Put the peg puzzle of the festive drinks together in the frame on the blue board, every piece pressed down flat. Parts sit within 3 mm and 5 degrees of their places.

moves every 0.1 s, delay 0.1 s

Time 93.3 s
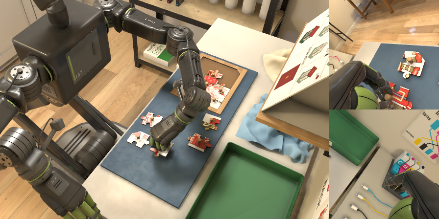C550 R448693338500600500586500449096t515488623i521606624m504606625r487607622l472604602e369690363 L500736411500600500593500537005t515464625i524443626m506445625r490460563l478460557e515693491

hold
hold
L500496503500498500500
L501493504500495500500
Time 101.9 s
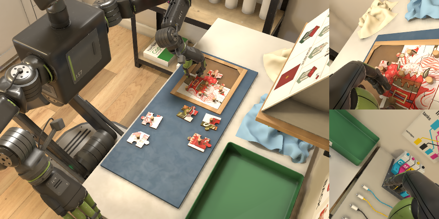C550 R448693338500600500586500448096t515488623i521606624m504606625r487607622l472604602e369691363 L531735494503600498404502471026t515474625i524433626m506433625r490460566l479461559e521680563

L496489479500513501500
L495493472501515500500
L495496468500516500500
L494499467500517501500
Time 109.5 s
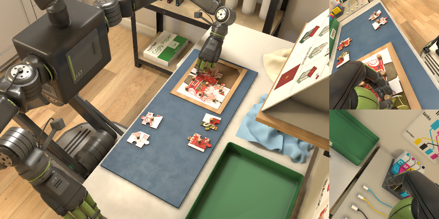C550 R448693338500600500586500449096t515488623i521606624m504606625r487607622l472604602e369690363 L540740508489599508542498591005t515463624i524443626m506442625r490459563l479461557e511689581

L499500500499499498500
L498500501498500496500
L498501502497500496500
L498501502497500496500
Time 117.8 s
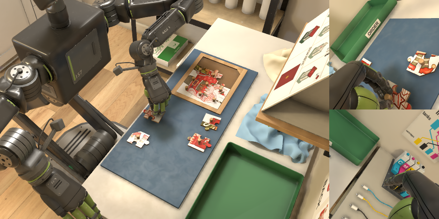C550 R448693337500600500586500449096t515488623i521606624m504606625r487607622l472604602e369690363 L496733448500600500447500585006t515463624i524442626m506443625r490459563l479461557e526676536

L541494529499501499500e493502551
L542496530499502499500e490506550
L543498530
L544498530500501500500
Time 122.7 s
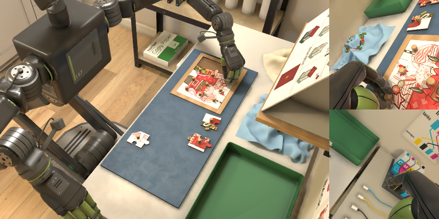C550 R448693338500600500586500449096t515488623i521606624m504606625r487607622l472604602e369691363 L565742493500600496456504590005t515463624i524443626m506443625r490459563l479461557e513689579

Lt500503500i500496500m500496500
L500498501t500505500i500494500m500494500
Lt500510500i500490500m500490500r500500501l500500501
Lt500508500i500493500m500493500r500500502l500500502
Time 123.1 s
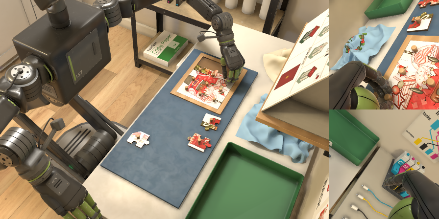C550 R448693338500600500586500449096t515488623i521606624m504606625r487607622l472604602e369691363 L565741493500600496456504590014t515467624i524438626m506439625r490459563l479461557e513689579

hold
hold
L499494500r500501501l500500501
L499488500
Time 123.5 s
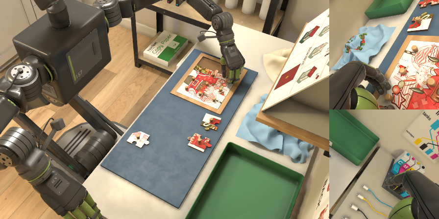C550 R448693338500600500586500449096t515488623i521606624m504606625r487607622l472604602e369691363 L565741493500600496456504590026t515473624i524432626m506433625r490459565l479461559e513689579

L498484498e501492498
L496484493501501500500
L492486480501504500500
L488490468501505501500
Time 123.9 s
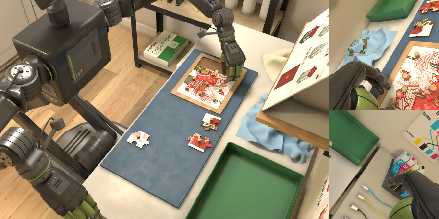C550 R448693338500600500586500448096t515488623i521606624m504606625r487607622l472604602e368690363 L564735490500600496457504590026t515474624i524432626m506433625r491460566l478461559e514686577

L484493459501505500500
L482496454501506500500
L481499452500506500500e516492465
L481501452500506500500
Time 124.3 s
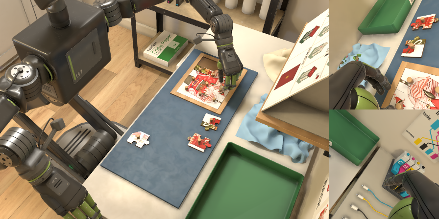C550 R448693338500600500586500448096t515488623i521606624m504606625r487607622l472604602e369690363 L557733472499600498465502594026t515474624i524432626m506433625r491460566l478461559e521683564

L481502453501506499500
L481505454501506499500
L482506458500505500500
L485506465500505500500e506499468
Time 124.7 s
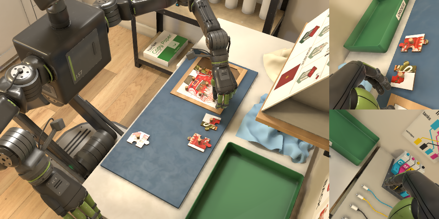C550 R448693338500600500586500448096t515488623i521606624m504606625r487607622l472604602e369691363 L549735451500600500473500596026t515474624i524432626m506433625r491460566l478461559e526682547

L490505477500504500500
L495503489
L498502498
hold
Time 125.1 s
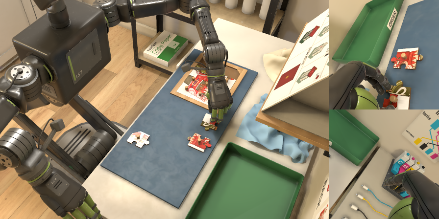C550 R448693338500600500586500448096t515488623i521606624m504606625r487607622l472604602e368690363 L545737442500600500478500597026t515474624i524432626m506433625r491460566l478461559e527682540

hold
hold
hold
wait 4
L500502502500501500500
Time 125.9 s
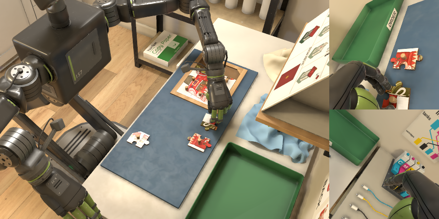C550 R448693338500600500586500448096t515488623i521606624m504606625r487607622l472604602e368690363 L545737442500600500478500597026t515474624i524432626m506433625r491460566l478461559e527682541

L500505502
L500507502
L500508501t500495500i499507500m500504500
L499506501
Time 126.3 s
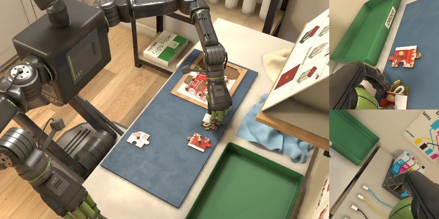C550 R448693338500600500586500448096t515488623i521606624m504606625r487607622l472604602e369690363 L545740443500600500478500598026t515474624i524432626m506433625r491460566l478461559e527684541

L499503501t500495500i500507499m500504500
L500501501t500496500i500507499m500505500
Lt500496500
Lt500496500i500504500m500505500
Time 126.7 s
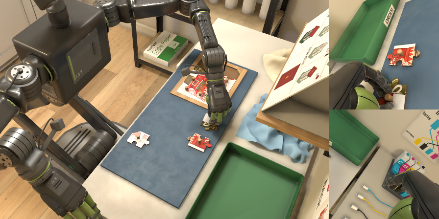C550 R448693338500600500586500449096t515488623i521606624m504606625r487607622l472604602e369690363 L545742442500600500478500598011t515467624i524443625m506440625r491460566l478461559e527685540

Lt500496500m500505500
Lt500498499i499500500m500501500
Lr500500499l501500499
L500496501t501497499i499503499m500500499r500499498l501500498
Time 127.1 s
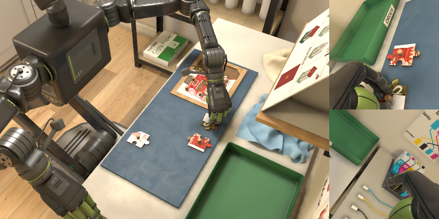C550 R448693338500600500586500449096t515488623i521606624m504606625r487607622l472604602e368690363 L545742442500600500478500598008t515465624i523443625m506442625r491460566l479461559e527685540

L499494501
L499490501r499499498
L500488502m500501500l500500499
L500488502
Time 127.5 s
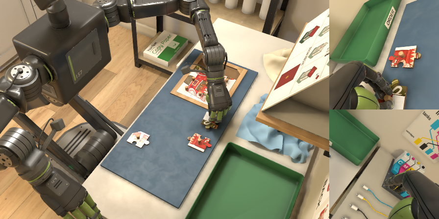C550 R448693338500600500586500449096t515488623i521606624m504606625r487607622l472604602e368690363 L545738442500600500479500598006t515464624i523444625m506443624r490459563l479460557e527683541

L500490501i500502500r500500499
L499493501
hold
hold
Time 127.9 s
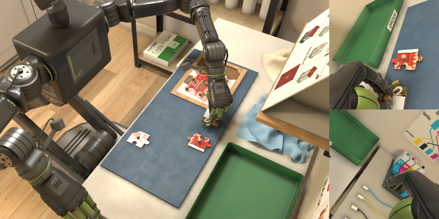C550 R448693338500600500586500448096t515488623i521606624m504606625r487607622l472604602e368690363 L545736443500600500479500598006t515464624i524444626m506443625r490459563l479460557e526682541

L500499501
L500498501
L500496504
L500493510
L500491523499501500500e496495522
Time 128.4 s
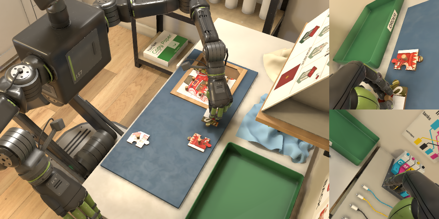C550 R448693338500600500586500448096t515488623i521606624m504606625r487607622l472604602e368690363 L545735443500600500479500598006t515464624i524444626m506443625r490459563l479460557e526682542

L501491536
L501492546499501501500
L501494551499501501500
L501497553499502501500
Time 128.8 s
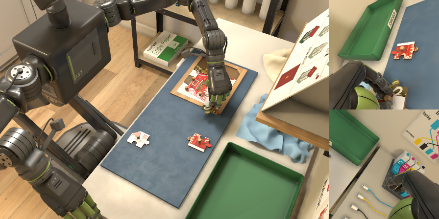C550 R448693338500600500586500449096t515488623i521606624m504606625r487607622l472604602e368690363 L545731459499600498480501598006t515464624i524444626m506443625r490459563l479460557e522682560

L501498554
L500498554499501502500
L500499553499502502500
L501500553
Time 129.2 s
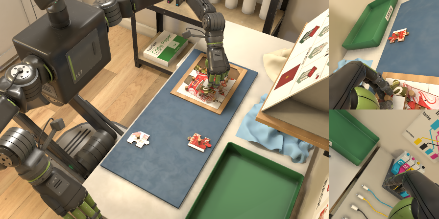C550 R448693338500600500586500448096t515488623i521606624m504606625r487607622l472604602e369690363 L546731482498600497482503598006t515464624i524444626m506443625r490459563l479460557e513687579

L501500553500501501500
L501499553499501501500
L501501552499502502500
L501505547
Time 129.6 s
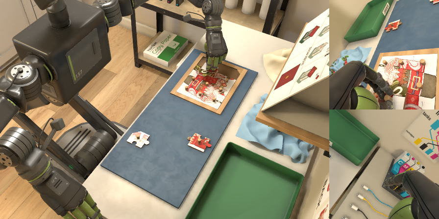C550 R448693338500600500586500449096t515488623i521606624m504606625r487607622l472604602e369690363 L547731505497600495484504599006t515464624i524444626m506443625r490459563l479460557e500690593

L501509540500501501500
L500511527500502501500
L500511514
L500509504500501501500
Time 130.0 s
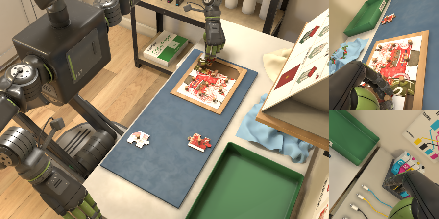C550 R448693338500600500586499449096t515488623i521606624m504606625r487607622l472604602e369690363 L547735520495600494486505599006t515464624i524444626m506443625r490459563l479460557e494691598

L500506501
L500503500
hold
hold
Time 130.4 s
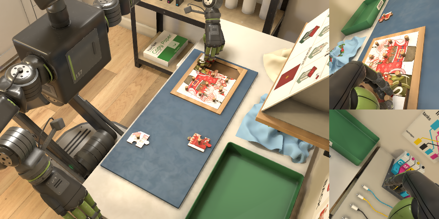C550 R448693338500600500586500449096t515488623i521606624m504606625r487607622l472604602e369690363 L547738521494600494487505599006t515464624i524444626m506443625r490459563l479460557e494691598

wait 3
L500499499
hold
L500499499
hold
hold
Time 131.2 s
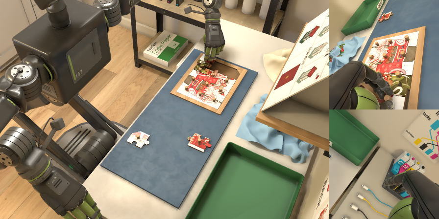C550 R448693338500600500586500449096t515488623i521606624m504606625r487607622l472604602e369690363 L547738520494600494487505599006t515464624i524444626m506443625r490459563l479460557e494691597

L500502501
L500504501499499500500
L500505501
L500504500
L500503500
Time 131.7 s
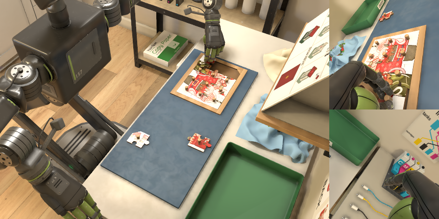C550 R448693338500600500586500449096t515488623i521606624m504606625r487607622l472604602e369690363 L547739520494600494486506599006t515464624i524444626m506443625r490459563l479460557e494691598

hold
L500501501
hold
L499500500
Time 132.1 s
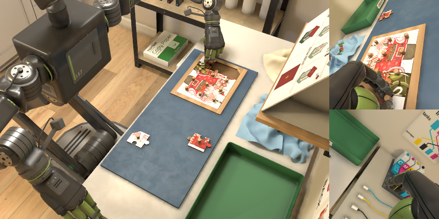C550 R448693338500600500586500449096t515488623i521606624m504606625r487607622l472604602e369690363 L547741521494600494486506599006t515464624i524444626m506443625r490459563l479460557e494691598

L499500499
L499501500
L500501500
hold
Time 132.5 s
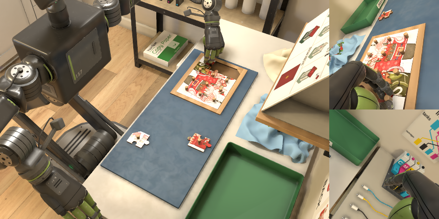C550 R448693338500600500586500449096t515488623i521606624m504606625r487607622l472604602e369690363 L547741520494600494486506599006t515464624i524444626m506443625r490459563l479460557e494691598

hold
hold
L500501500
L499502500500500499500t500498500
Lt500499500i500501500
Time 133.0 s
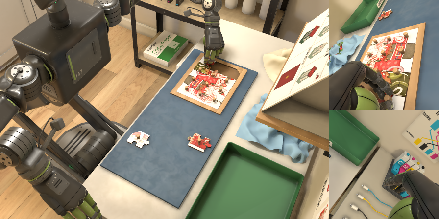C550 R448693338500600500586500449096t515488623i521606624m504606625r487607622l472604602e369690363 L547742520494600494486506599006t515464624i524444626m506443625r490459563l479460557e494691598

L499498501t500501500i500499500m500499500
Lt500503500i500496500m500496500
L500498500t500506500i500494500m500494500
Lt500509500i500488500m500491500r500500502l500500501
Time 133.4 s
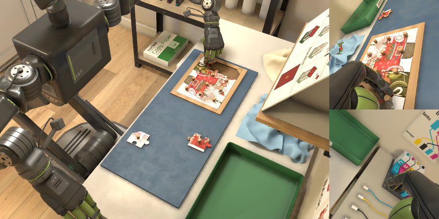C550 R448693338500600500586500449096t515488623i521606624m504606625r487607622l472604602e369690363 L547741521495600494486506599010t515466624i524443626m506441625r490459563l479460557e494691598

Lt500506500i500491500l500500502
Lt500504500r500500502
Lr500500502
L500499500l500500501
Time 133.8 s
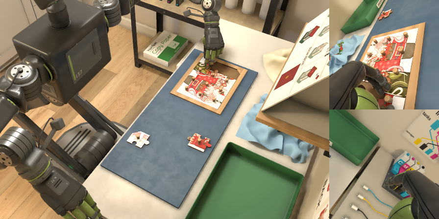C550 R448693338500600500586500449096t515488623i521606624m504606625r487607622l472604602e369690363 L547741520495600494486506599026t515473624i524433626m506433625r490459565l479461558e494691598

L500495500
L500489500
L499486497500501500500
L499485491500504500500
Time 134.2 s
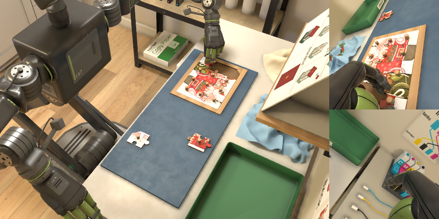C550 R448693338500600500586500449096t515488623i521606624m504606625r487607622l472604602e369690363 L547738520495600494486506599026t515474624i524432626m506433625r490459566l478461559e494691598

L497488478501508500500
Re500501500 L495491465501512499500e524494481
Re500501499 L494494455501513499500e529492474
L494496449501514499500e531491468
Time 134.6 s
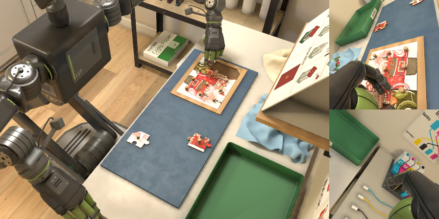C550 R448693338500600500586499449096t515488623i521606624m504606625r487607622l472604602e369690363 L545733506495600496502504600026t515474624i524432626m506433625r490459566l478461559e503689590

Re501501500 L493499447500514499500
L492498448500514499500
L492499448500514499500
L492500448500514499500
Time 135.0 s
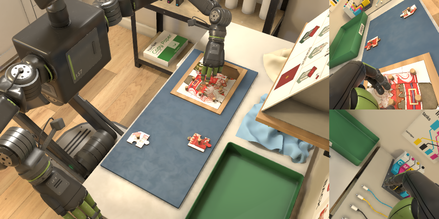C550 R448693338500600500586499449096t515488623i521606624m504606625r487607622l472604602e369691363 L542733486496600498521503598026t515474624i524432626m506433625r490459566l478461559e513686578

L492499448500514499500
L492499448500514499500
L493499448500514499500
L492499449500514498500e512500445
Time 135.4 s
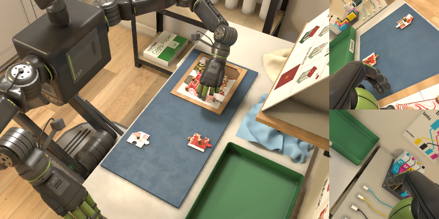C550 R448693338500600500586500448096t515488623i521606624m504606625r487607622l472604602e369691363 L538733460496600500544502590026t515474624i524432626m506433625r490459566l478461559e525686550

L492500449499514498500e507498445
Re499498500 L492500449499514499500e503501440
L493502449500514499500e498504437
L493504450500513498500e493505435
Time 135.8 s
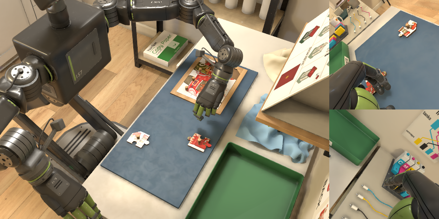C550 R448693337500600500586500448096t515488623i521606624m504606625r487607622l472604602e368690363 L535734437498600500562501578026t515474624i524432626m506433625r490459566l478461559e527686523

L493507455499513498500e488505439
L494507462499513498500
L496504475499509499500
L497503488499505499500
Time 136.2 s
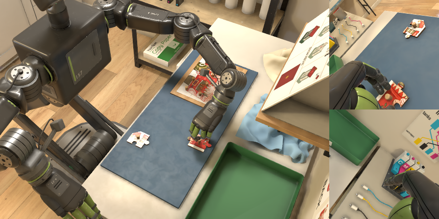C550 R448693337500600500586500448096t515488623i521606624m504606625r487607622l472604602e369691363 L532737420500600500575500566026t515474624i524432626m506433625r490459566l478461559e520689500

hold
L500500501
L500499501500500500500
hold
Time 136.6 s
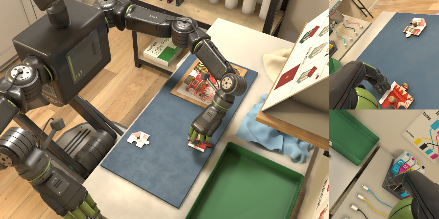C550 R448693338500600500586500449096t515488623i521606624m504606625r487607622l472604602e369691363 L532738419500600500576500564026t515474624i524432626m506433625r490459566l478461559e520689499

hold
hold
hold
L500498503
L500498503
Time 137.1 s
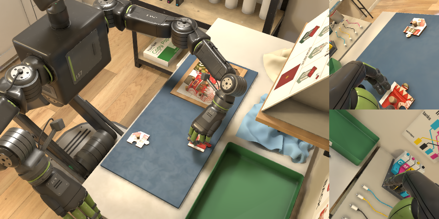C550 R448693338500600500586500448096t515488623i521606624m504606625r487607622l472604602e369691363 L532738419500600500577500564026t515474624i524432626m506433625r490459566l478461559e520689499

hold
hold
L500502501
L500504501
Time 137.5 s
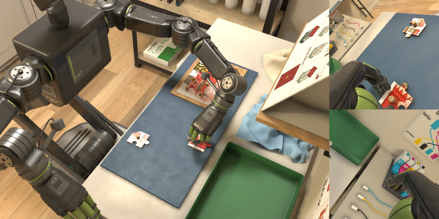C550 R448693338500600500586500449096t515488623i521606624m504606625r487607622l472604602e369691363 L532738419500600500576500564026t515474624i524432626m506433625r490459566l478461559e520690499

L500506501
L499507501t500495500i500506500m500504501
L499506501
L500503501t500495500i500506500m500505500
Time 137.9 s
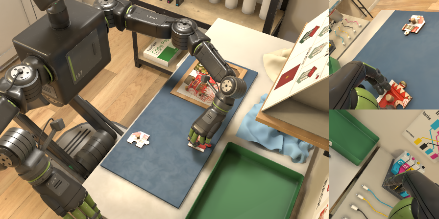C550 R448693338500600500586500448096t515488623i521606624m504606625r487607622l472604602e369691363 L532741419500600500576500564020t515471624i524436626m506435626r490459566l478461559e520691499

L500501501t500495500i500506500m500506500
Lt500496500i500506500m500506500
Lt500496500m500505500
Lt500495500m500504500
